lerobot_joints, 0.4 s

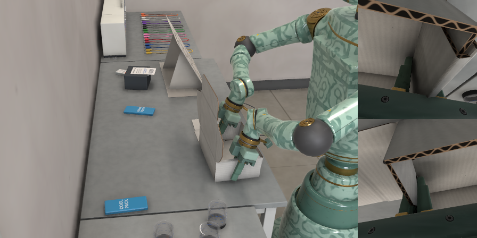R joints 69 33 -91 110 67 -92 105, 465 -108 30, 38 3 -93, -8 100 0, 3. L joints 82 28 -109 107 74 -90 122, 457 120 20, 33 9 -94, -8 99 7, 18. Torso joints 328. Base. Camera 759 1128 856, -10 -85 -51, -99 11 1
{"right_j1.pos": 68.5, "right_j2.pos": 33.2, "right_j3.pos": -91.2, "right_j4.pos": 109.9, "right_j5.pos": 67.0, "right_j6.pos": -92.3, "right_j7.pos": 105.4, "right_grip.pos": 2, "left_j1.pos": 82.1, "left_j2.pos": 28.1, "left_j3.pos": -108.7, "left_j4.pos": 107.4, "left_j5.pos": 74.3, "left_j6.pos": -89.8, "left_j7.pos": 121.8, "left_grip.pos": 17, "t1.pos": 327.7, "forward.pos": 0.0, "left.pos": 0.0, "turn_left.pos": 0.0}

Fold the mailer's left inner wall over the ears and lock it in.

{"right_j1.pos": 68.6, "right_j2.pos": 33.3, "right_j3.pos": -91.2, "right_j4.pos": 110.1, "right_j5.pos": 67.1, "right_j6.pos": -92.3, "right_j7.pos": 105.3, "right_grip.pos": 0, "left_j1.pos": 82.1, "left_j2.pos": 28.1, "left_j3.pos": -108.7, "left_j4.pos": 107.5, "left_j5.pos": 74.1, "left_j6.pos": -90.0, "left_j7.pos": 122.0, "left_grip.pos": 14, "t1.pos": 326.2, "forward.pos": 0.0, "left.pos": -0.1, "turn_left.pos": 0.0}
